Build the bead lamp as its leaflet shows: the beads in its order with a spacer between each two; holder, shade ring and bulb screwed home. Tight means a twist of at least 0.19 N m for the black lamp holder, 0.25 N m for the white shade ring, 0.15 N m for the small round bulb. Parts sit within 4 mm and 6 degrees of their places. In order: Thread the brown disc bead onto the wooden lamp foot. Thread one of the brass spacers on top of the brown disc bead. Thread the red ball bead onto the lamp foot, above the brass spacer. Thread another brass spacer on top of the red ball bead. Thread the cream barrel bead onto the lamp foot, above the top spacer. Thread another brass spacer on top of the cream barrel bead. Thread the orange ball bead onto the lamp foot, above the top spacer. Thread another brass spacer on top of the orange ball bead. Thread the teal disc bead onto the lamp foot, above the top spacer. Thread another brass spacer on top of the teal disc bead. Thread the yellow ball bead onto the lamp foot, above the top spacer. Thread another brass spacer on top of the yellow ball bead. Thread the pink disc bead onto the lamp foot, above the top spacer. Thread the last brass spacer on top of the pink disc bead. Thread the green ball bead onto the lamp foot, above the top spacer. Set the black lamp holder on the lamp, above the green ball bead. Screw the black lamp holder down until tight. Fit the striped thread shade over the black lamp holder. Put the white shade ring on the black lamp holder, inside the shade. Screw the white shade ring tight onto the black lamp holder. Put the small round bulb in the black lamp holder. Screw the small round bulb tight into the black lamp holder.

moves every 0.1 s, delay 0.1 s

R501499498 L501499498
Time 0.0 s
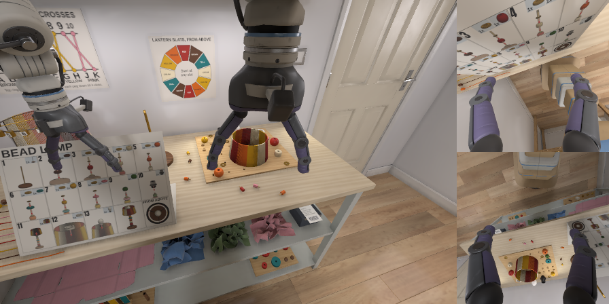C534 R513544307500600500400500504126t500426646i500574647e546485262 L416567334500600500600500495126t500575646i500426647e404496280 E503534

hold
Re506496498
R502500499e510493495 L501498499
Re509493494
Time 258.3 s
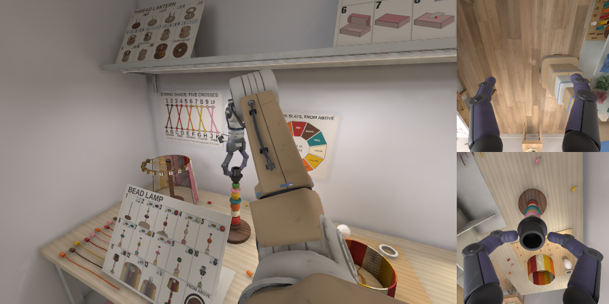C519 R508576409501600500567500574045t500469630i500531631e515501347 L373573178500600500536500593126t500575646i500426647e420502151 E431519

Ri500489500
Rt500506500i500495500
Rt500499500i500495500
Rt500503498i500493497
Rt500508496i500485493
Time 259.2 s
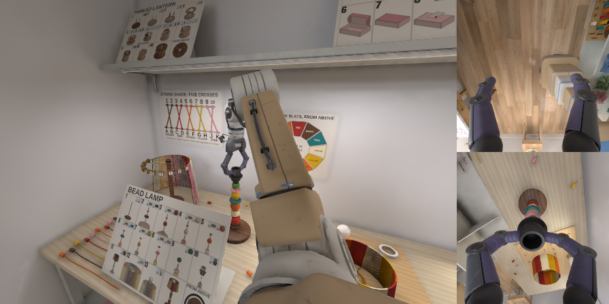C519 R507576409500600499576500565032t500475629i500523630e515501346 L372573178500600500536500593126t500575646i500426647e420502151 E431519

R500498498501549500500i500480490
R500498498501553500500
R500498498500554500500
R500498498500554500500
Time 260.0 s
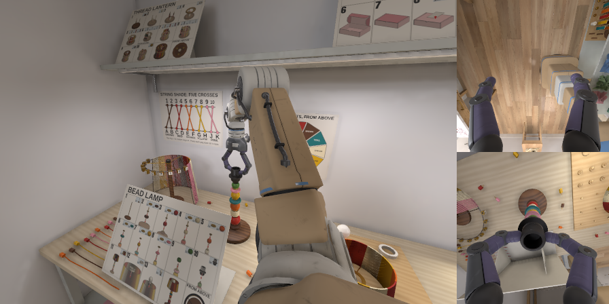C519 R508576409500600499575499434032t500476630i500524630e518499345 L372573178500600500536500593126t500575646i500426647e419503151 E431519

R499499499500555499500
R499499499500554499500
R499499499500555500500
R500499499500554500500
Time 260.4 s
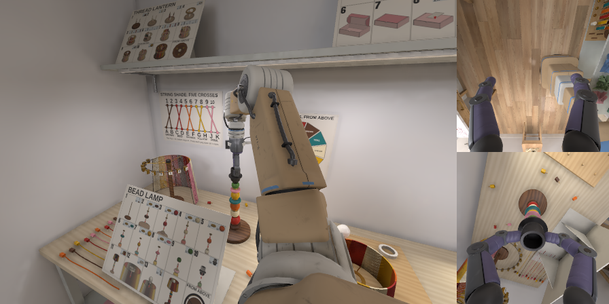C519 R507576409500600500494500400032t500475630i500524630e519499345 L372573178500600500536500593126t500575646i500426647e419503151 E431519

R500499499500554500500
R500499499500554499500
R500499500500554499500
R500499500500554500500
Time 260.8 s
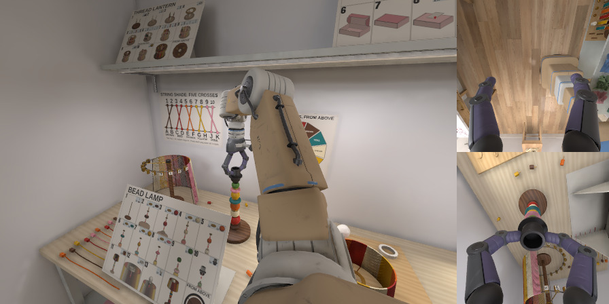C519 R507576409500600500423500436032t500475630i500524630e520501347 L372573178500600500536500593126t500575646i500426647e419503151 E431519

R500499500500554500500
R500499499500555500500
R501499499500555500500
R501499500500553500500e494508506
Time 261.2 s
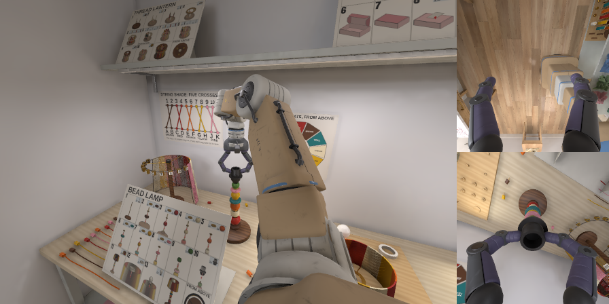C519 R507576409500600500401500511032t500475630i500523630e520504350 L372573178500600500536500593126t500575646i500426647e419503151 E431519

R501499500500555500500
R501499500500554499500
R501499500500551500500e494507504
R501499500501532500500
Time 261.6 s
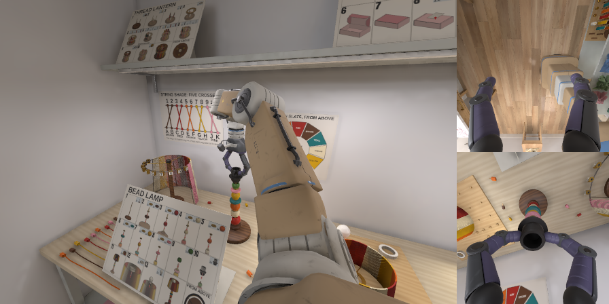C519 R507576409500600499432501573032t500475630i500523630e518508352 L372573178500600500536500593126t500575646i500426647e420503151 E431519

R502499499
R502499499500502500500
hold
hold
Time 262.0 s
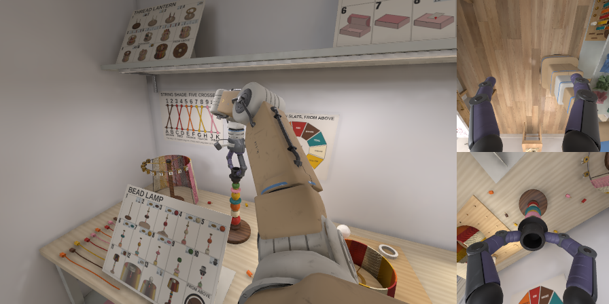C519 R507576409500600499455501589032t500475630i500524630e518508352 L373573178500600500536500593126t500575646i500426647e420503151 E431519

Rt500509496i500484493
R502499499500499500500t500503499i500494498
R502499499500498500500t500499500i500501500
R502498499501496500500t500497500i500503500
R501499499501488500500t500495501i500505500
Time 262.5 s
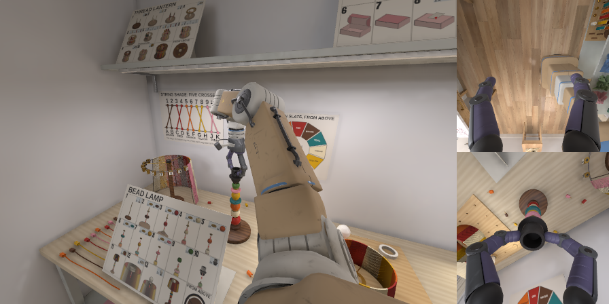C519 R507576409500600499454501589033t500474630i500524631e518508352 L373573178500600500536500593126t500575646i500426647e420502151 E431519

R501499499500479500500t500494501i500506500
R501498499500465500500t500496500
R500498498500453500500t500499499i500502500
R500498498500448501500
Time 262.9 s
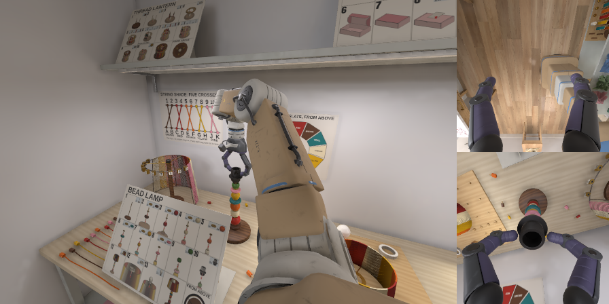C519 R508576410501600500422501563046t500468631i500530631e519507351 L373573178500600500536500593126t500575646i500426647e420502150 E431519

R501498498500446501500
R501498498500446500500
R501498498500445500500
R500498499500446500500
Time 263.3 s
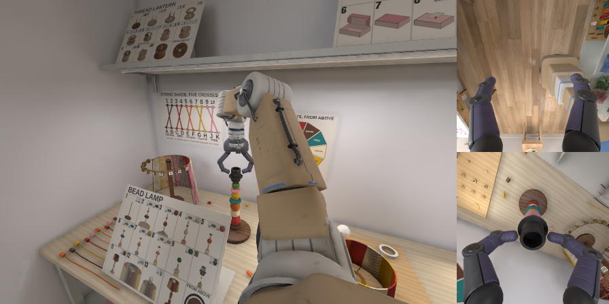C519 R507576409500600499400500497045t500469630i500531631e520503349 L373573178500600500536500593126t500575646i500426647e420503151 E431519

R500498499500447501500
R501498498500447501500
R501498498501447501500
R501498499501446500500
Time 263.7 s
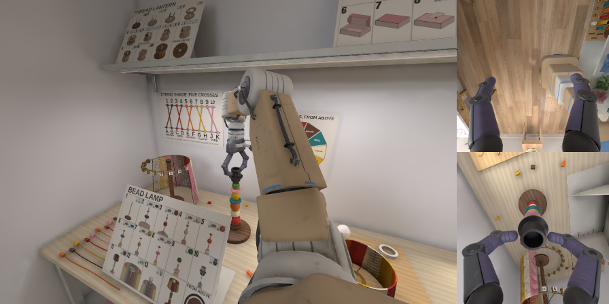C519 R508576409500600499441499419045t500469630i500531631e520501347 L373573178500600500536500593126t500575646i500426647e420503151 E431519

R501498499500446500500
R501498498500446500500
R501498498500446501500
R501498499500447501500
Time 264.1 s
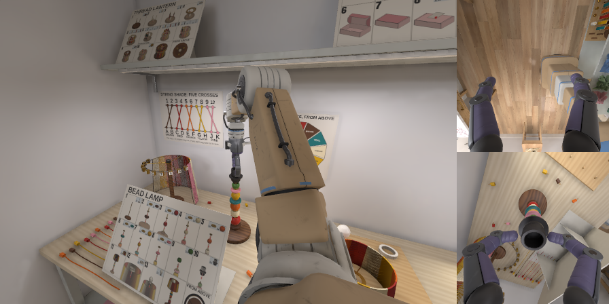C519 R508576409501600500518499402045t500469630i500531631e518499345 L373573178500600500536500593126t500575646i500426647e420503151 E431519

R501498499500447500500
R500498499500446500500
R500498498500447501500
R501498498500446501500
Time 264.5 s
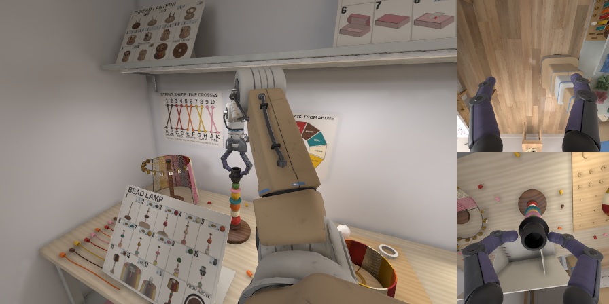C519 R507576409501600499583499444045t500469630i500531631e517499345 L372573178500600500536500593126t500575646i500426647e420503151 E431519

R501498499500445501500
R501498499500446501500
R501499498500447500500
R501498498500446500500
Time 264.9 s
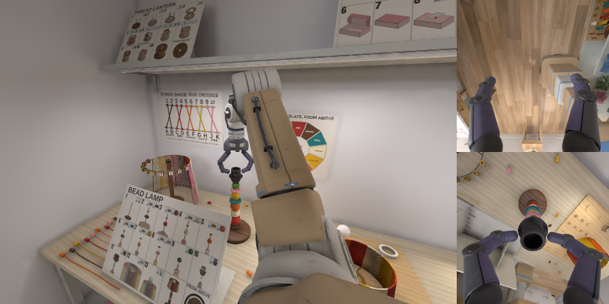C519 R507576410500600500599500512045t500469630i500531631e515500346 L373573178500600500536500593126t500575646i500426647e420503151 E431519

R500498498500450501500
R501499499500469501500
R501499498499489500500
hold
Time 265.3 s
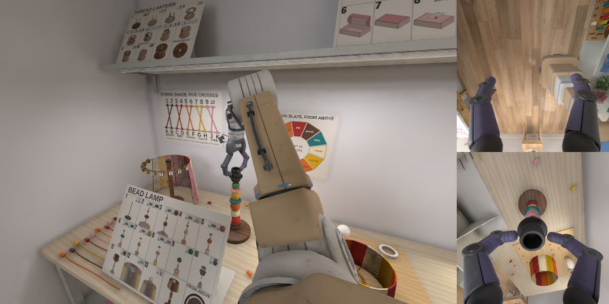C519 R508576409500600500569500572045t500469630i500531631e514502347 L373573178500600500536500593126t500575646i500426647e420503151 E431519

hold
Rt500504500i500494500
Rt500510500i500490500
Rt500507500i500495500
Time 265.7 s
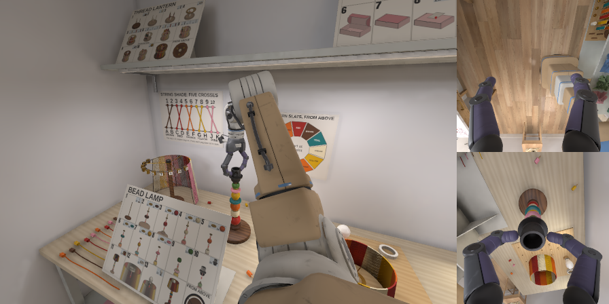C519 R507576409500600499569500572041t500471630i500528631e515502347 L373573178500600500536500593126t500575646i500426647e420503151 E431519

R501498499
Rt500502498i500492496
Rt500507496i500484493
R501499499501502500500t500512494i500479489
R501498498501512500500i500481490
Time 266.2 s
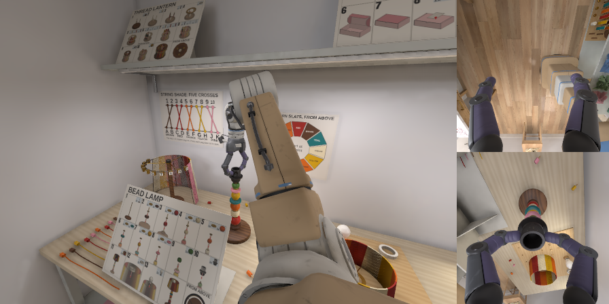C519 R507576409500600499569500572033t500474630i500524630e515503348 L373573178500600500536500593126t500575646i500426647e420503151 E431519

R501498498500525500500t500514494i500480490
R501498498500539500500
R500498498500549500500t500513494
R500498498501553500500
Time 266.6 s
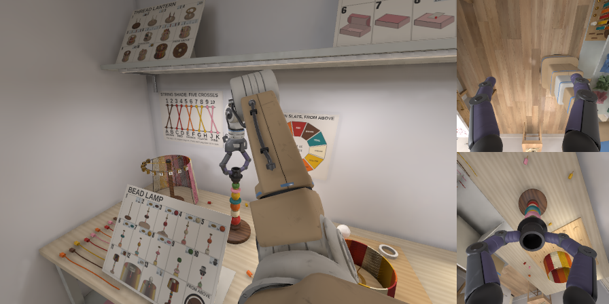C519 R508577409500600499590500545032t500475630i500523630e515501346 L373573178500600500536500593126t500575646i500426647e420503151 E431519

R500498498501552499500
R500498498500552499500
R500498498500553500500
R500498498501553500500
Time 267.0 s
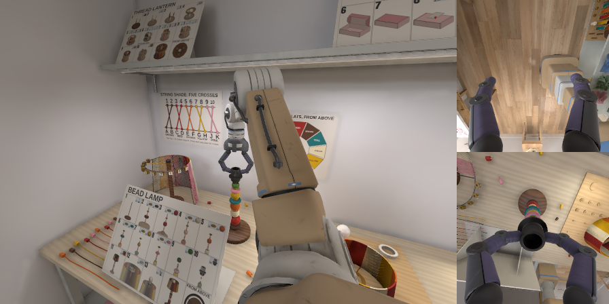C519 R508577409500600499595499468032t500475629i500523630e516499345 L372573178500600500536500593126t500575646i500426647e419503151 E431519

R499498499501554499500
R499498499500553499500
R499498499500553500500
R500498499501554500500
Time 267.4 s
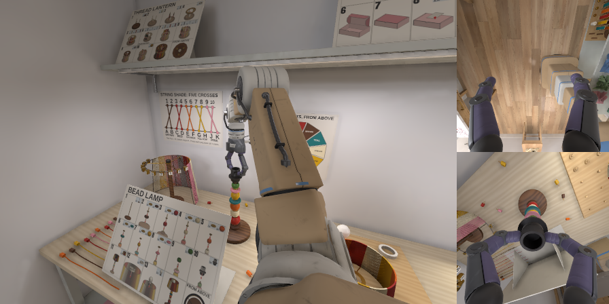C519 R508577409500600499544499410032t500475629i500523630e518499345 L372573178500600500536500593126t500575646i500426647e419503151 E431519

R500498499501553500500
R500498499500553500500
R500498500500553500500
R500498500500554499500
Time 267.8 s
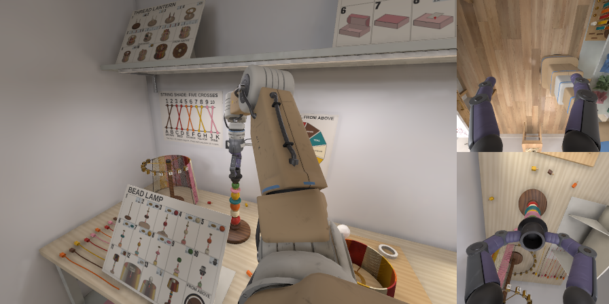C519 R508577409500600500467500406032t500475630i500523630e520500346 L372573178500600500536500593126t500575646i500426647e419503151 E431519

R500498499500554499500
R500498500500552500500
R500498500501554500500
R500498500500553500500e496506504
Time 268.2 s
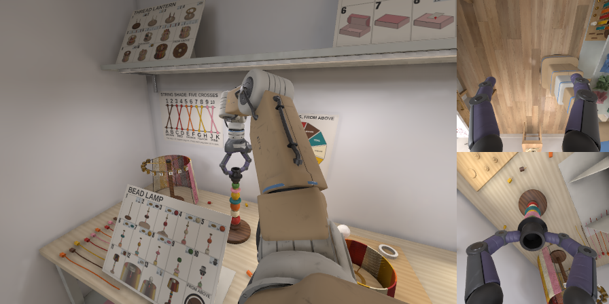C519 R508577409500600499409500458032t500475630i500523630e521502348 L372573178500600500536500593126t500575646i500426647e420503151 E431519

R501498500500553500500
R501498499500552499500
R501498499500552499500
R501498500501554500500
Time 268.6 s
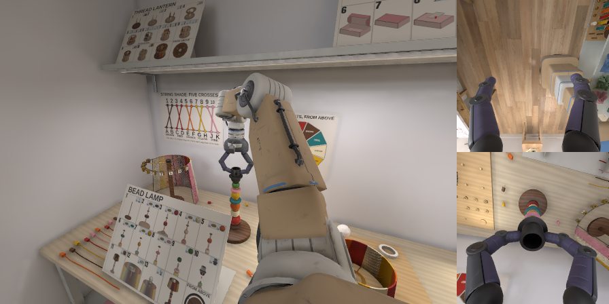C519 R507576409500600499406501535032t500475630i500523630e520504350 L372573178500600500536500593126t500575646i500426647e420502151 E431519

R502498500501550500500
R502498499500531500500
R501498499500511500500
hold
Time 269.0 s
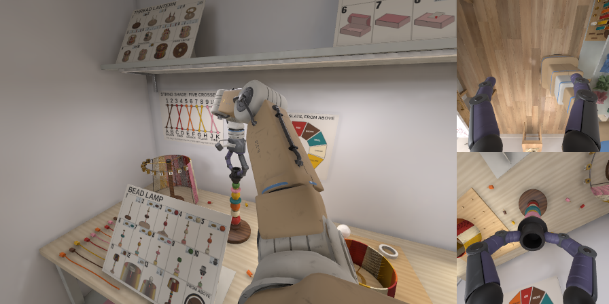C519 R507576409500600499448501585032t500475630i500523630e519508352 L373573178500600500536500593126t500575646i500426647e420502151 E431519

R502498499
Rt500510496i500485494
Rt500503499i500494499
Rt500499500i500501500
R502498499500498500500t500497500i500503500
R502499499500495500500t500495500i500504499
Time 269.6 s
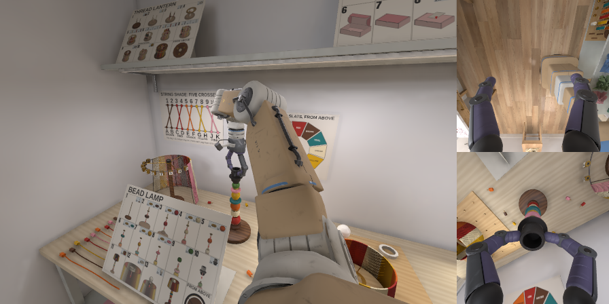C519 R507576409500600499450501586033t500474630i500524631e519508352 L373573178500600500536500593126t500575646i500426647e420502151 E431519

R501499499500488500500t500494501i500506499
R500498499500479500500t500496500i500505500
R500498498501465500500t500499500
R501498498501453500500i500501500
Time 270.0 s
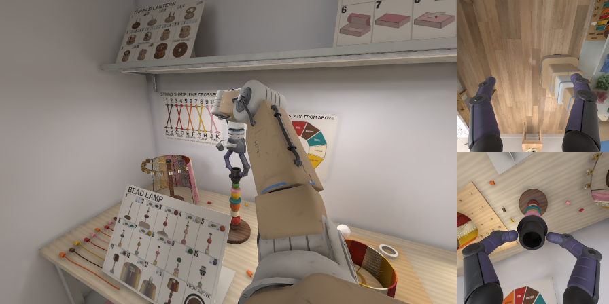C519 R507576409500600499435501576045t500468631i500530630e518507351 L373573178500600500536500593126t500575646i500426647e420502151 E431519

R501498498500448501500
R501498498500447500500
R501498499500448500500
R500498499500447500500
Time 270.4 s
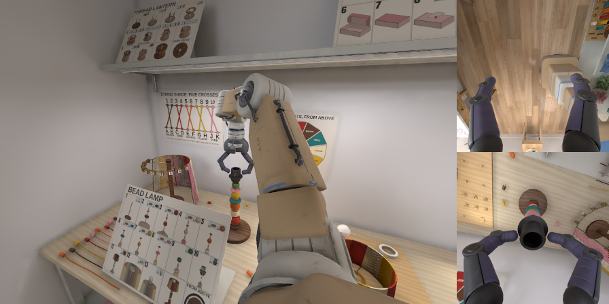C519 R507577409500600499402500522045t500469630i500531630e520503349 L373573178500600500536500593126t500575646i500426647e420502151 E431519

R501498498500448500500
R501498498500448501500
R501498498500448501500
R501498499500448500500
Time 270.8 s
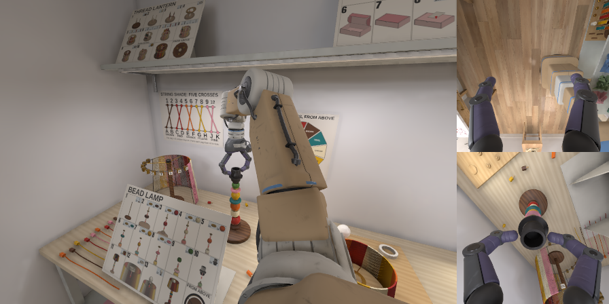C519 R507577409500600499422500437045t500469630i500531630e520501347 L373573178500600500536500593126t500575646i500426647e420502151 E431519

R501498499500448500500
R501498498500448501500
R501498498500447501500
R501498499501448501500
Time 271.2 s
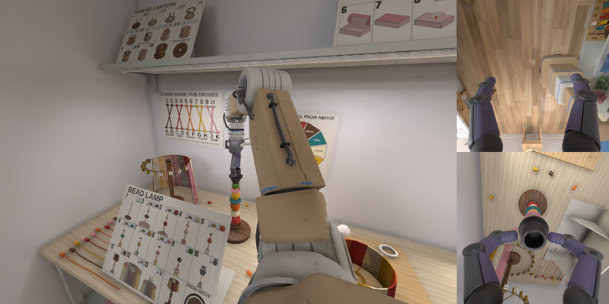C519 R508577409501600499480499402045t500469630i500531630e519499345 L373573178500600500536500593126t500575646i500426647e420502151 E431519

R500498499501447500500
R500498498500448500500
R501498498500448500500
R501498499500448501500
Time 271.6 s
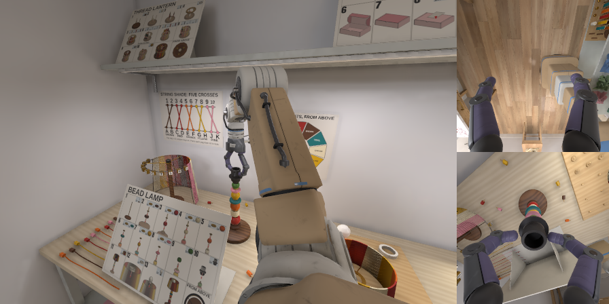C519 R507576409501600500564499423045t500469630i500531630e517499345 L373573178500600500536500593126t500575646i500426647e420502151 E431519

R501498499500447501500
R501498498500447500500
R501498498500447500500
R501499498500451500500
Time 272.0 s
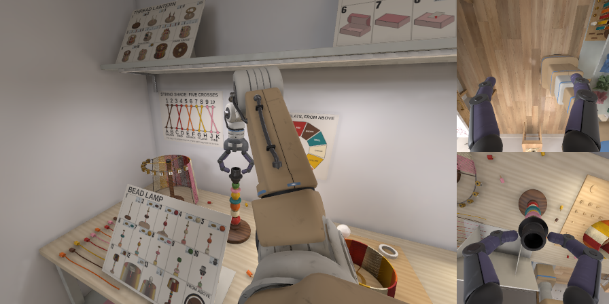C519 R507576409501600500600499491045t500469630i500531630e515500345 L373573178500600500536500593126t500575646i500426647e420502151 E431519

R501499499500469501500
hold
hold
hold
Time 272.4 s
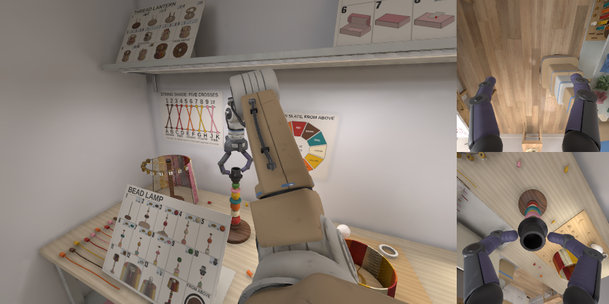C519 R507576409500600500593500538045t500469630i500531630e515501346 L373573178500600500536500593126t500575646i500426647e420502151 E431519

R501498498500500500500
Rt500504500i500494501
Rt500510500i500489501
Rt500507500i500493500
Ri500494500
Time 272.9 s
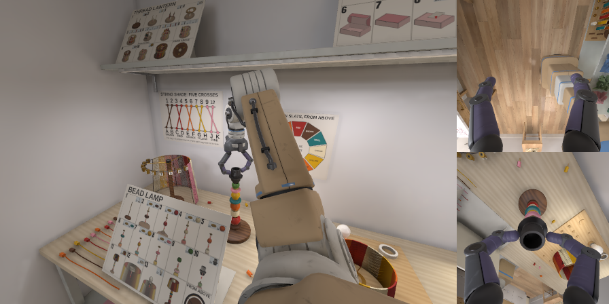C519 R508576409500600500593500538041t500471630i500528631e515501346 L373573178500600500536500593126t500575646i500426647e420502151 E431519

Rt500503497i500493496
Rt500508495i500485492
R500499498500502500500t500512493i500479488
R500498498500512500500i500480490
R501497498500525500500t500513495i500479490
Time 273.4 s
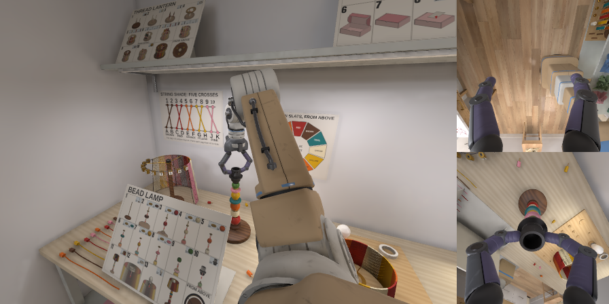C519 R508577409500600500593500536032t500475629i500523630e515501346 L373573178500600500536500593126t500575646i500426647e420502151 E431519

R501497498500539500500
R500497498500549500500
R500498498501554499500
R500498498501553499500
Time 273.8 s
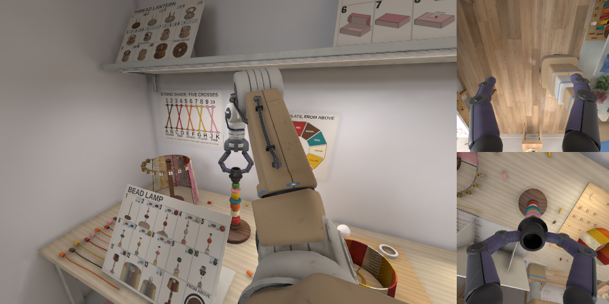C519 R508577409500600499599500483032t500475630i500524630e516500345 L372573178500600500536500593126t500575646i500426647e420502151 E431519

R500498498500554500500
R500498499500554500500
R500498499500555499500
R499498499500555499500
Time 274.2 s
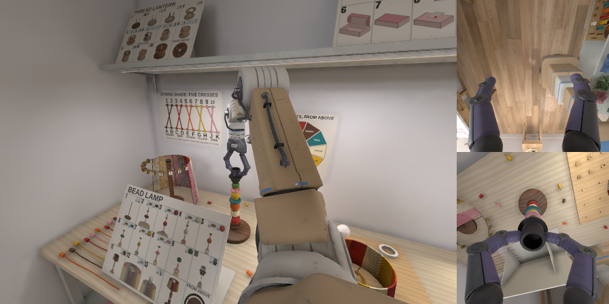C519 R508577409500600499565500424032t500475630i500524630e518499345 L372573178500600500536500593126t500575646i500426647e419502151 E431519

R499498499500554500500
R500498499500555500500
R500498499500554499500
R500498499500554499500
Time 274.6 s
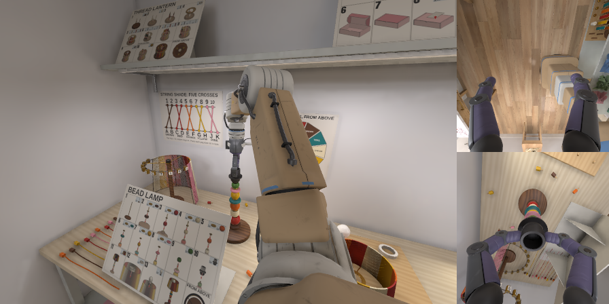C519 R507577409500600499489499401032t500475630i500524631e520499346 L372573178500600500536500593126t500575646i500426647e419502151 E431519

R500498499500554500500
R500498500501555500500
R500498500500555500500
R501498499500555500500
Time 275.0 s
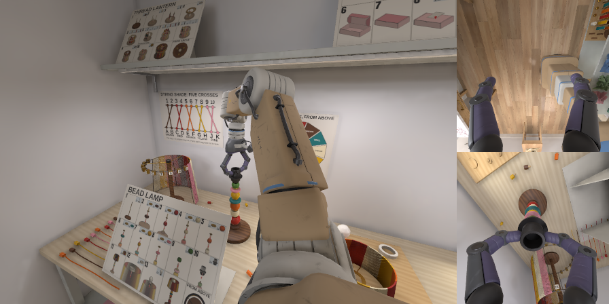C519 R507577409500600500415500448032t500475630i500524631e521501347 L372573178500600500536500593126t500575646i500426647e420502151 E431519

R501499499500554499500e496506505
R501498500500555499500
R501498500500555500500
R501498500501555500500
